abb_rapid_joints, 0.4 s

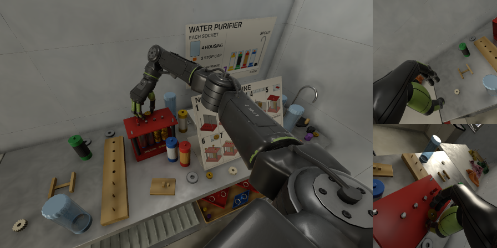R joints 85 27 -76 35 116 -94 -90, 591 -220 988, -1 1 -100, -19 98 1, 28, tips 15 25 124, 24 69 125, 6 68 125, -10 40 66, -22 39 60. L joints 134 68 -102 120 93 -79 44, 422 255 1181, 1 0 -100, -99 17 -1, 35, tips 15 -22 124, 24 -72 126, 6 -72 125, -10 -40 66, -21 -39 60. Torso joints 431. Base. Head -37 43. Camera 89 -49 1405, 58 -43 -69, -60 -80 0
T_ROB_R: MoveAbsJ [85.3,26.6,-76.2,35.3,115.9,-94.4,-90.2], vmax, fine, tool0;
T_ROB_R: g_MoveTo 28.3;
T_ROB_R: Set_thumb [15.4,25.0,124.4];
T_ROB_R: Set_index [23.7,68.7,125.4];
T_ROB_R: Set_middle [6.1,68.0,125.0];
T_ROB_R: Set_ring [-10.0,39.9,65.9];
T_ROB_R: Set_little [-21.6,39.2,59.6];
T_ROB_L: MoveAbsJ [134.3,67.6,-102.3,120.0,93.2,-79.1,43.8], vmax, fine, tool0;
T_ROB_L: g_MoveTo 35.3;
T_ROB_L: Set_thumb [14.6,-21.7,124.0];
T_ROB_L: Set_index [23.6,-71.9,125.6];
T_ROB_L: Set_middle [5.9,-72.0,124.9];
T_ROB_L: Set_ring [-9.7,-40.4,66.0];
T_ROB_L: Set_little [-21.2,-38.6,59.8];
Set_torso [431.5];
Set_base [0.0,0.0,0.0];
Set_head [-36.5,43.3];

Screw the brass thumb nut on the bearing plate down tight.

T_ROB_R: MoveAbsJ [86.1,23.7,-76.7,30.1,114.9,-97.6,-95.5], vmax, fine, tool0;
T_ROB_R: g_MoveTo 26.9;
T_ROB_R: Set_thumb [14.6,25.4,124.3];
T_ROB_R: Set_index [23.7,66.2,125.3];
T_ROB_R: Set_middle [6.1,66.0,125.0];
T_ROB_R: Set_ring [-10.0,39.9,66.0];
T_ROB_R: Set_little [-21.0,39.2,59.0];
T_ROB_L: Set_thumb [14.7,-21.5,124.0];
T_ROB_L: Set_middle [5.8,-71.8,124.9];
T_ROB_L: Set_ring [-9.8,-40.1,65.4];
T_ROB_L: Set_little [-21.0,-38.6,59.9];
Set_head [-36.4,43.3];
